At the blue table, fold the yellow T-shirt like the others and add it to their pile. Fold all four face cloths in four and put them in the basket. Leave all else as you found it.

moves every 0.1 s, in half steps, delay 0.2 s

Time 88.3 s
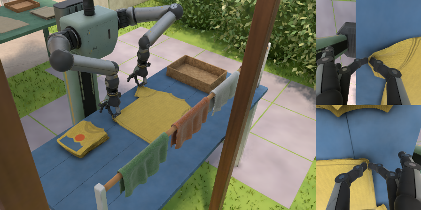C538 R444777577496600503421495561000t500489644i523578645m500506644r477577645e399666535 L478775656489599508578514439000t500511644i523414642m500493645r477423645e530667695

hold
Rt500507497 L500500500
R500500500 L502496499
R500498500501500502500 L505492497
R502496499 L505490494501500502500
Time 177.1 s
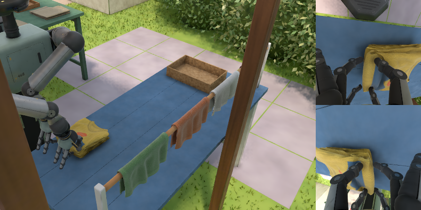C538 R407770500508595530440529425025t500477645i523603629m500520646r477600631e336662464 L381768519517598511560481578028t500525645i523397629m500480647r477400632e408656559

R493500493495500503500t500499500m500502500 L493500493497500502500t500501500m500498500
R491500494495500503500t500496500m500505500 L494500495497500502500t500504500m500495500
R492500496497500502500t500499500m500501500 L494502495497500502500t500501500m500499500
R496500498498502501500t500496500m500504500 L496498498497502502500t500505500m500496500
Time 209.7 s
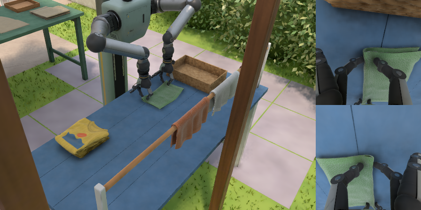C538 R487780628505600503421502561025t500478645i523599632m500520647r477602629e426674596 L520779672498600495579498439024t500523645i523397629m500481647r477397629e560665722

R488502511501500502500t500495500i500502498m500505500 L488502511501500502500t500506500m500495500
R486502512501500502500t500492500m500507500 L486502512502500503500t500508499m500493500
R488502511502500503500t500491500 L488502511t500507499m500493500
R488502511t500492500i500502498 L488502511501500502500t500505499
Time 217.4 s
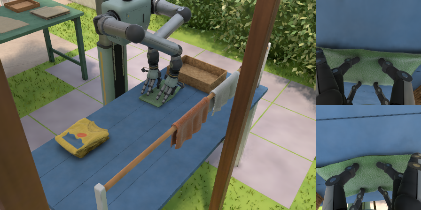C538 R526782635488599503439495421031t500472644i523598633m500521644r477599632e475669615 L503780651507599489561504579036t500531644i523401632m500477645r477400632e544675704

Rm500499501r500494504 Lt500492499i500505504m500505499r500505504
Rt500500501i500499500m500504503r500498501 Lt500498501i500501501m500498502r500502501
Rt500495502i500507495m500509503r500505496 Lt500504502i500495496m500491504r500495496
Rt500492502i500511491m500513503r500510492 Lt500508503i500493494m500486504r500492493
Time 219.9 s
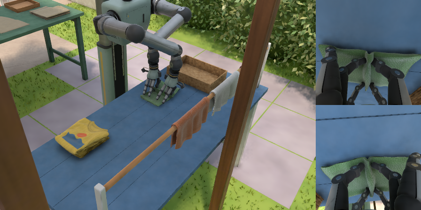C538 R526782635488599502440495421007t500484643i523595635m500509644r477598633e475669615 L503780651507599489561505579008t500514643i523415643m500489644r477412641e545675704

Ri500496503m500488495r500493504 Lt500491497
Rt500510497i500495503r500493504
Ri500497502r500493504 Lt500491497
Rr500493504
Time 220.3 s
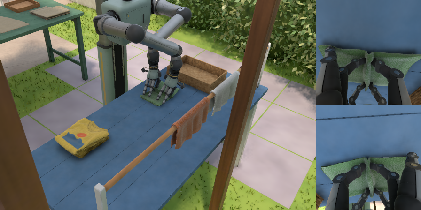C538 R526782635488599502440495421005t500485643i523591639m500508643r477590639e475669615 L503780651507599489561505579007t500514643i523415642m500489644r477415643e545675704

Rt500510496i500497502m500487495r500493504 Lm500513495
Ri500498501r500493504
Rt500510496
Ri500499500m500486494r500496502
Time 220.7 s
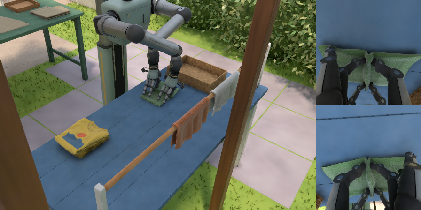C538 R526782635488599502440495421005t500486644i523588641m500508644r477582643e475669615 L503780651507599489561505579007t500513643i523415642m500488644r477416643e545675704

Ri500498501
Rt500511496i500496502r500499500 Lt500490497
Ri500496502
hold
Ri500497501
Ri500497501
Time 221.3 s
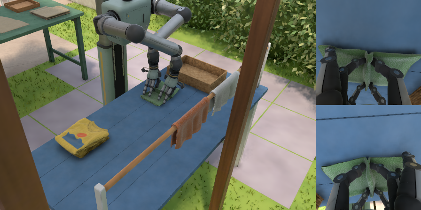C538 R526782635488599502440495421005t500486644i523581644m500508644r477578645e475669615 L503780651507599489561505579007t500513643i523415642m500488644r477416643e545675704

Ri500497501 Lt500490496m500514494
Ri500497501
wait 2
R498498501 L498502501
R498494501 L498496501
R501488502 L499490503
R499480503 L499484503
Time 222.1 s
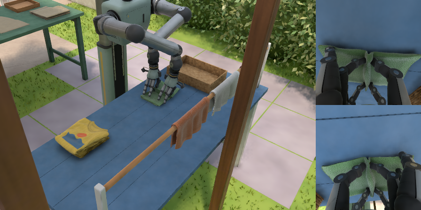C538 R526781635488599502439495421004t500486644i523578645m500508644r477578645e475669615 L503779651507599489561505579007t500513643i523414642m500488644r477416643e545675704

R499474503 L499476503
R499470503 L499468503
R499464503 L501462502
R499460503 L501462502
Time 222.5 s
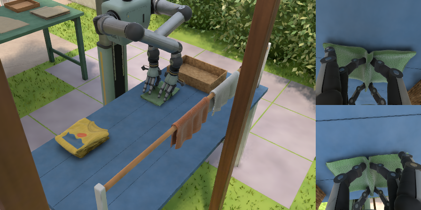C538 R526776635488599502440495421004t500486644i523578645m500508644r477578645e473665615 L503774651507599488561505579007t500512643i523414642m500488644r477416643e546672706

R499458503e491468504 L501458502
R499460503 L501458504
R502458503 L501458504
R502458506 L502460506e500468510
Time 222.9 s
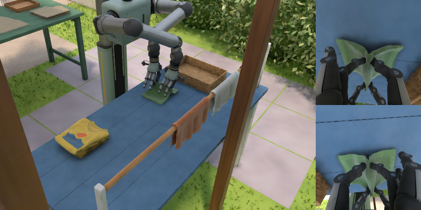C538 R526767635488599502439495421004t500486644i523578645m500508644r477578645e471659616 L503765652507599488561505579007t500512643i523414642m500488644r477416643e546666707

R502458506 L502460506e496460512
R502458506 L503458505e493452515
R503458508 L503458505e493454515
R504458509 L505458507e499464516
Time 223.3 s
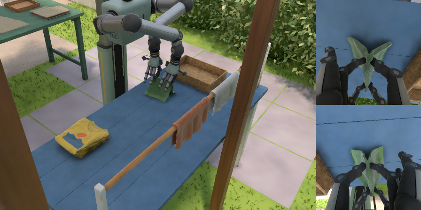C538 R527757636488599502439495421004t500486644i523578645m500508644r477578645e470654617 L504756652507599488561505579007t500512643i523414642m500488644r477416643e546658710

R504462509 L504460509e503474515
R504464509 L504464509e503478515
R503468508 L505470507
R503474508 L503474508
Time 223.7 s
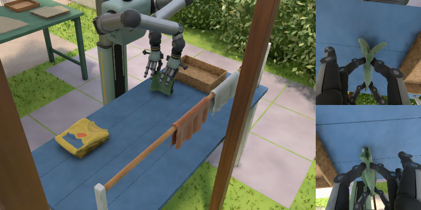C538 R528747638488599502440495421004t500486644i523578645m500508644r477578645e469649619 L505746654507599488561505579007t500512643i523414642m500488644r477416643e546651714

R505480507 L503480508
R502486506 L502486506
R501492504 L502492503
R499496503 L499496503
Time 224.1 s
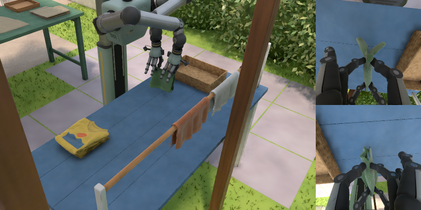C538 R529744639488599502440495420004t500486644i523578645m500508644r477578645e469647620 L506742655507599488561505579007t500512643i523414642m500488644r477416643e547649716

hold
hold
hold
hold
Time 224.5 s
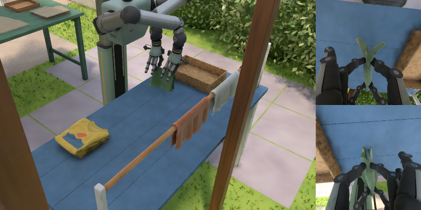C538 R529743639488599502440495420004t500486644i523578645m500508644r477578645e469646621 L506742655507599488561505579007t500512643i523414642m500488644r477416643e547648716

B500507500
B500522500
B500538500
B500546500
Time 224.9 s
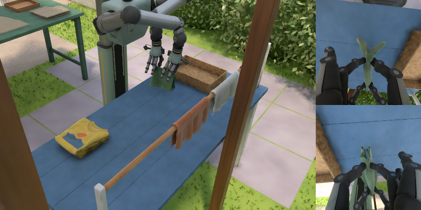C538 R530743641489599503439495421004t500486644i523578645m500508644r477578645e471646624 L507742657507599489561504579007t500512643i523414642m500488644r477416643e549648719

B500545501
B500536500
L494502495 B500519500
hold
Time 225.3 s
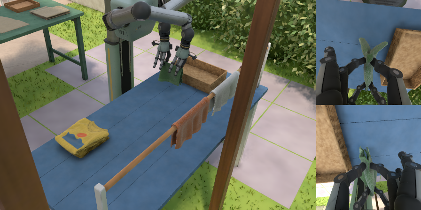C538 R543743657488599502440494420004t500486644i523578645m500508644r477578645e483646639 L521742674506599488561506579007t500512643i523414642m500488644r477416643e561648734

hold
hold
hold
hold
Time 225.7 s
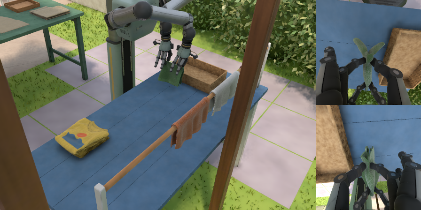C538 R543743657488599503440495421004t500486644i523578645m500508644r477578645e483646639 L520742673507599489561505579007t500512643i523414642m500488644r477416643e561648734

hold
hold
hold
hold
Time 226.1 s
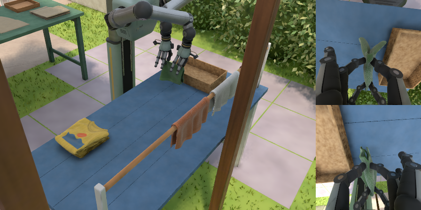C538 R543743657488599502440495420004t500486644i523578645m500508644r477578645e484646639 L521742674507599489561505579007t500512643i523414642m500488644r477416643e561648735

hold
R498500501 L499500503
R498496501500502500500e499490506 L499498503500502500500
R498492501499504498500e497482509 L499494503499504498500
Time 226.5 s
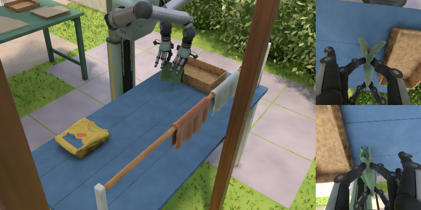C538 R543743657488599502440495420004t500486644i523578645m500508644r477578645e484646639 L521742674507599489561505579007t500512643i523414642m500488644r477416643e561648735

R498490501499506498500e494482509 L501490504499506498500
R499486498499508498500 L505486507499508498500
R502484499498508497500 L509484506498508497500
R506482498498512497500 L512482506498512497500
